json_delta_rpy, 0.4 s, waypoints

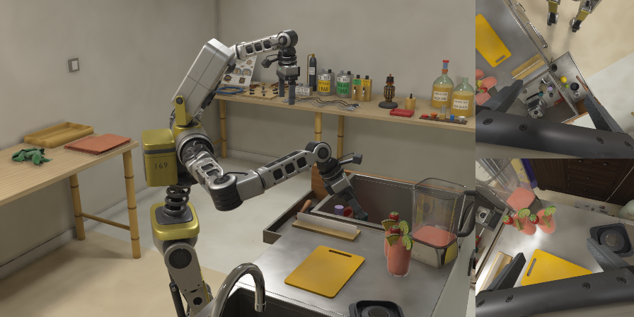R 471 -516 252, 57 -13 -81, -22 -98 0, 110. L 402 -24 467, 0 0 -100, 0 100 0, 110. Base. Camera -178 -1889 956, 19 92 -35, 98 -21 -2

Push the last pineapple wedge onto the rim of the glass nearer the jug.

{"right": {"position": {"x": -29.7, "y": -18.1, "z": -1.8}, "rotation": {"roll": 0.1, "pitch": 0.1, "yaw": -2.0}}, "left": {"position": {"x": 0.4, "y": 0.6, "z": -0.1}}}
